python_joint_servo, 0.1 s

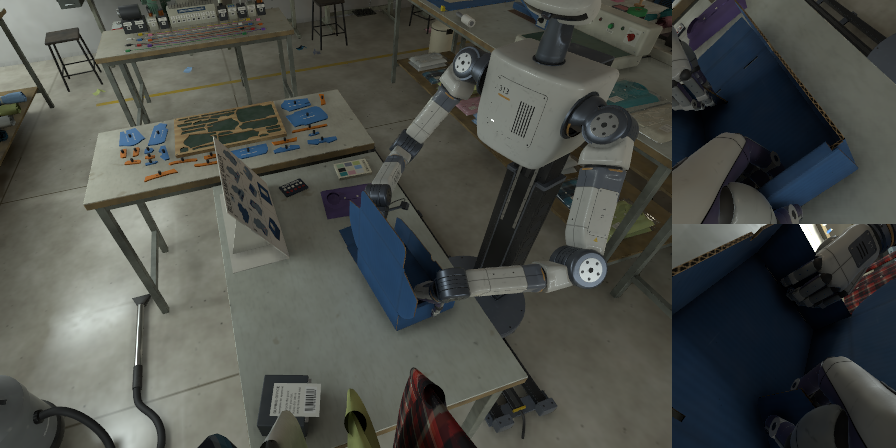R joints 26 18 -40 88 43 -59 -49, 551 -43 808, 30 -7 -95, 22 97 0, 0, tips 24 47 121, 20 58 125, 2 48 122, -12 46 119, -26 52 109. L joints 33 28 -36 79 63 -85 -73, 521 190 804, 4 21 -98, 13 97 21, 4, tips 18 -39 123, 24 -57 124, 3 -58 123, -12 -58 120, -27 -56 109. Torso joints 761. Base. Camera 1050 593 1799, -35 -61 -71, -85 52 -4
right.servo_j([0.447, 0.314, -0.692, 1.537, 0.753, -1.028, -0.858])
right.gripper.move(0.000)
right.move_thumb(0.024, 0.047, 0.121)
right.move_index(0.020, 0.058, 0.125)
right.move_middle(0.002, 0.048, 0.122)
right.move_ring(-0.012, 0.046, 0.119)
right.move_little(-0.026, 0.052, 0.109)
left.servo_j([0.569, 0.485, -0.630, 1.378, 1.099, -1.490, -1.280])
left.gripper.move(0.004)
left.move_thumb(0.018, -0.039, 0.123)
left.move_index(0.024, -0.057, 0.124)
left.move_middle(0.003, -0.058, 0.123)
left.move_ring(-0.012, -0.058, 0.120)
left.move_little(-0.027, -0.056, 0.109)
torso.move(0.761)
base.move(0.000, 0.000, 0.000)

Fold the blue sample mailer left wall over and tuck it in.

right.servo_j([0.452, 0.307, -0.695, 1.499, 0.758, -1.023, -0.869])
right.move_thumb(0.022, 0.081, 0.099)
right.move_index(0.019, 0.032, 0.114)
right.move_middle(0.004, 0.041, 0.119)
right.move_little(-0.027, 0.052, 0.109)
left.servo_j([0.572, 0.478, -0.639, 1.334, 1.089, -1.480, -1.303])
left.gripper.move(0.000)
left.move_thumb(0.021, -0.077, 0.100)
left.move_index(0.020, -0.037, 0.115)
left.move_middle(0.004, -0.048, 0.119)
left.move_ring(-0.012, -0.056, 0.120)
left.move_little(-0.027, -0.057, 0.109)
torso.move(0.760)
